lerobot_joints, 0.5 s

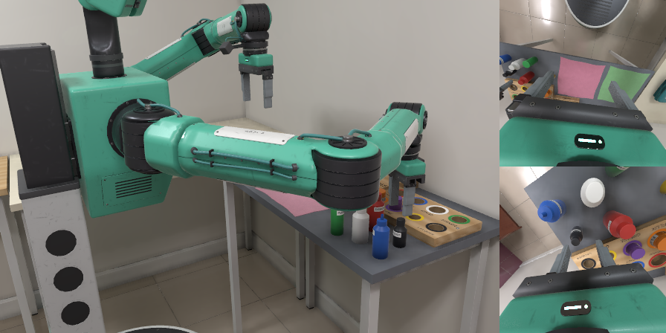R joints 87 61 -87 95 -92 90 -130, 603 -405 97, 1 -1 -100, 27 96 -1, 51. L joints 112 13 -80 105 -65 98 -84, 421 -48 318, 0 0 -100, 0 100 0, 110. Torso joints 534. Base. Camera -133 -1100 546, 42 84 -33, 89 -46 -5
{"right_j1.pos": 87.5, "right_j2.pos": 61.2, "right_j3.pos": -87.3, "right_j4.pos": 95.2, "right_j5.pos": -91.9, "right_j6.pos": 90.5, "right_j7.pos": -130.5, "right_grip.pos": 47, "left_j1.pos": 112.0, "left_j2.pos": 12.7, "left_j3.pos": -79.6, "left_j4.pos": 104.6, "left_j5.pos": -65.3, "left_j6.pos": 98.5, "left_j7.pos": -84.3, "left_grip.pos": 100, "t1.pos": 533.6, "forward.pos": 0.0, "left.pos": 0.0, "turn_left.pos": 0.0}

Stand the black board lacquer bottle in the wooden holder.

{"right_j1.pos": 86.8, "right_j2.pos": 63.7, "right_j3.pos": -87.3, "right_j4.pos": 96.8, "right_j5.pos": -92.2, "right_j6.pos": 89.7, "right_j7.pos": -136.7, "right_grip.pos": 47, "left_j1.pos": 112.0, "left_j2.pos": 12.7, "left_j3.pos": -79.7, "left_j4.pos": 104.6, "left_j5.pos": -65.3, "left_j6.pos": 98.5, "left_j7.pos": -84.3, "left_grip.pos": 100, "t1.pos": 533.6, "forward.pos": 0.2, "left.pos": -0.1, "turn_left.pos": 0.0}
